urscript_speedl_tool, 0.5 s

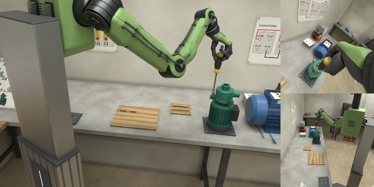R 386 383 1131, 0 100 6, 100 -1 6, 22, tips 11 29 123, 24 66 126, 5 66 124, -10 43 55. Base. Camera 767, 1 46 89, 100 -2 0

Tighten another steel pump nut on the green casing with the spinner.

speedl(in_tool([0.002, -0.002, -0.003, -0.03, -0.47, -0.75]), a=5)
rq_move(160)
set_thumb([-0.019, -0.060, 0.013])
set_index([0.003, 0.043, 0.007])
set_middle([-0.001, 0.037, 0.006])
set_ring([0.000, -0.001, 0.005])
set_base([0.000, 0.000, 0.000])
